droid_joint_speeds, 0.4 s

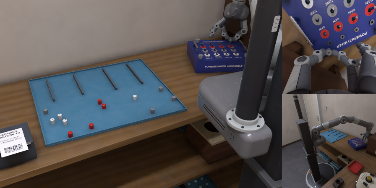R joints 25 67 -8 46 -12 79 -99, 733 -336 895, 3 4 -100, 71 70 5, 15, tips 0 -20 176, 30 94 176, 0 18 178, -30 107 171. Torso joints 786. Base. Camera -567 599 1549, 79 -28 -55, -33 -94 0

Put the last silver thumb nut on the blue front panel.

[0.00, -0.01, 0.00, 0.01, 0.00, 0.00, 0.00, 0.85, 0.000, -0.025, 0.006, 0.000, 0.020, -0.010, 0.000, 0.032, 0.008, 0.000, 0.012, -0.008, 0.000, 0.000, 0.000, 0.000]
